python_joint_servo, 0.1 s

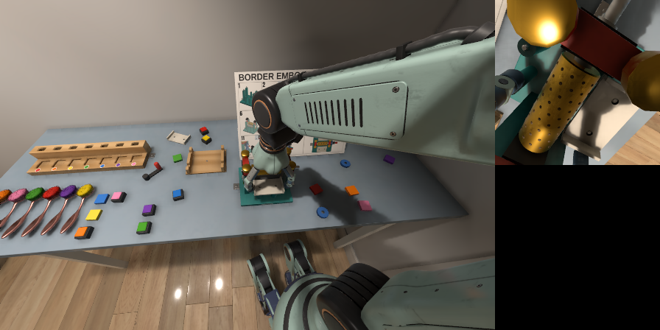R joints -11 -18 126 -6 55 -152, 314 39 91, 8 -4 -100, -97 25 -8, 111, tips 0 -64 147, 53 34 147, -53 35 147. Torso joints 72. Base. Camera 77 185 507, 57 -20 -80, -34 -94 0
arm.servo_j([-0.183, -0.308, 2.197, -0.113, 0.959, -2.652])
arm.gripper.move(0.111)
arm.move_thumb(0.000, -0.064, 0.147)
arm.move_index(0.053, 0.034, 0.147)
arm.move_middle(-0.053, 0.035, 0.147)
torso.move(0.072)
base.move(0.000, 0.000, 0.000)

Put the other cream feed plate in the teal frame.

arm.servo_j([-0.187, -0.334, 2.152, -0.109, 1.030, -2.656])
arm.gripper.move(0.117)
arm.move_thumb(0.000, -0.067, 0.147)
arm.move_index(0.058, 0.034, 0.147)
arm.move_middle(-0.057, 0.034, 0.147)
